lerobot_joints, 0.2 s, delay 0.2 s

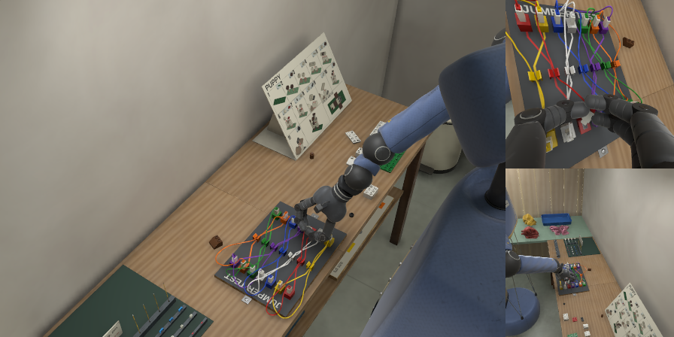R joints 78 67 -124 120 -16 -22 129, 603 -299 66, 39 36 -85, 92 -20 33, 0, tips 0 -12 160, 15 2 156, -15 14 161. Torso joints 844. Base. Camera -80 654 1445, 49 -52 -69, -73 -68 -1
{"j1.pos": 78.5, "j2.pos": 67.4, "j3.pos": -124.1, "j4.pos": 120.2, "j5.pos": -16.4, "j6.pos": -22.1, "j7.pos": 128.9, "grip.pos": 0, "thumb_x.pos": 0.0, "thumb_y.pos": -11.8, "thumb_z.pos": 159.6, "index_x.pos": 15.2, "index_y.pos": 1.6, "index_z.pos": 155.6, "middle_x.pos": -15.2, "middle_y.pos": 13.6, "middle_z.pos": 161.0, "t1.pos": 844.5, "forward.pos": 0.0, "left.pos": 0.0, "turn_left.pos": 0.0}

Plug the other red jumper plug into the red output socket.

{"j1.pos": 63.8, "j2.pos": 71.6, "j3.pos": -124.8, "j4.pos": 120.0, "j5.pos": 22.9, "j6.pos": -20.8, "j7.pos": 118.3, "grip.pos": 0, "thumb_x.pos": 0.0, "thumb_y.pos": 7.0, "thumb_z.pos": 145.7, "index_x.pos": 15.2, "index_y.pos": -3.3, "index_z.pos": 152.0, "middle_x.pos": -15.2, "middle_y.pos": -6.1, "middle_z.pos": 150.7, "t1.pos": 844.3, "forward.pos": 0.0, "left.pos": 0.0, "turn_left.pos": 0.0}
